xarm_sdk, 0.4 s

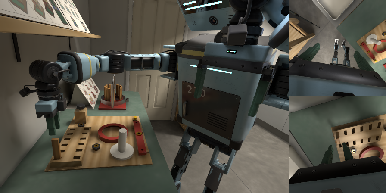R 646 -291 171, -1 1 -100, -55 -83 0, 30. L 402 160 384, 0 0 -100, 0 -100 0, 110. Base. Camera 760 266 494, -67 -66 -34, -72 69 8
right.set_servo_cartesian([645.9, -291.3, 170.9, -180.0, 0.5, -33.6])
right.set_gripper_position(233)
left.set_servo_cartesian([402.3, 159.9, 383.6, -179.9, 0.1, 0.0])
left.set_gripper_position(850)
base.move(0.0, 0.0, 0.0)

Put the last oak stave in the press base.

right.set_servo_cartesian([647.0, -294.7, 159.3, -179.7, 0.2, -33.9])
left.set_servo_cartesian([401.8, 159.0, 383.8, -179.9, 0.1, 0.0])
